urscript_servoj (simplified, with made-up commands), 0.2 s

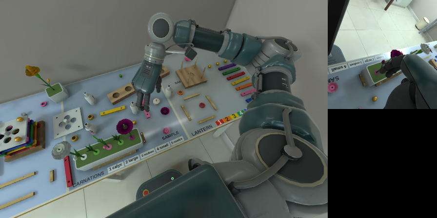R joints 72 56 -69 115 117 -85 -67, 380 -113 209, 0 0 -100, -57 82 0, 77, tips 15 1 125, 24 92 126, 6 93 126, -10 40 66, -21 39 60. Torso joints 713. Base. Head -26 60. Camera 113 -33 617, 45 -21 -87, -43 -90 0
servoj([1.2511, 0.9807, -1.2041, 2.0023, 2.0442, -1.4883, -1.1745])
rq_move(52)
set_thumb([0.015, 0.001, 0.125])
set_index([0.024, 0.092, 0.126])
set_middle([0.006, 0.093, 0.126])
set_ring([-0.010, 0.040, 0.066])
set_little([-0.021, 0.039, 0.060])
set_torso([0.713])
set_base([0.000, 0.000, 0.0000])
set_head([-0.4496, 1.0512])

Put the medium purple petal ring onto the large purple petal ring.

servoj([1.1735, 1.0444, -1.2070, 1.9227, 2.0198, -1.4979, -1.3429])
rq_move(51)
set_ring([-0.010, 0.039, 0.066])
set_base([0.000, 0.000, 0.0002])
